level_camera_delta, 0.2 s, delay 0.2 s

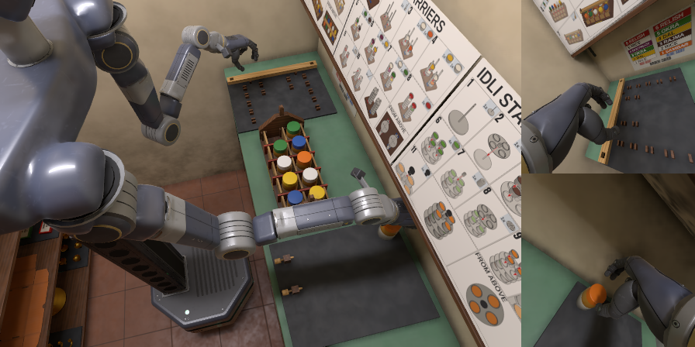R 324 819 347, 14 99 3, 96 -14 26, 58, tips 15 10 124, 24 83 125, 6 83 125, -10 40 66, -21 39 60. L -94 752 944, 25 96 10, -72 25 -65, 45, tips 15 -17 124, 24 -77 125, 6 -77 125, -10 -41 66, -22 -39 59. Base. Camera 944, -5 85 52, 100 6 0

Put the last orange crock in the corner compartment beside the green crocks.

R501503501500500500501t500500500i500500500m500500500r500500500l500500500 L500500500500500500501t500500500i500500500m500500500r500500500l500500500 B500500500
